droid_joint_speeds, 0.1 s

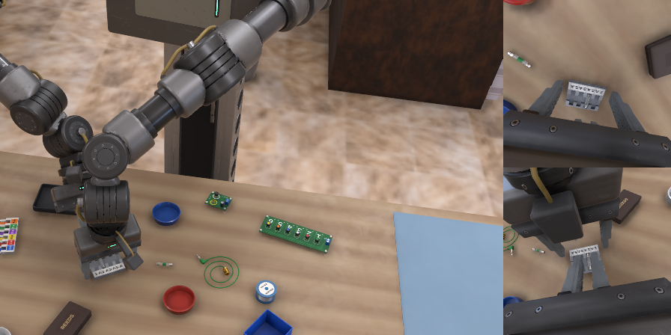R joints 91 20 -123 103 -18 -34 -62, 599 -29 53, 56 45 -69, 63 -78 0, 14. L joints 91 -16 -141 38 -51 47 17, 628 4 26, -11 -9 -99, 62 -78 0, 76. Torso joints 710. Camera 1346 343 1033, -73 -9 -68, -21 97 9

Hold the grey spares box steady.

[-0.12, -0.04, -0.02, -0.15, 0.10, 0.04, -0.11, 0.87, -0.04, 0.00, -0.04, -0.04, 0.03, 0.01, -0.01, 0.31, 0.000]
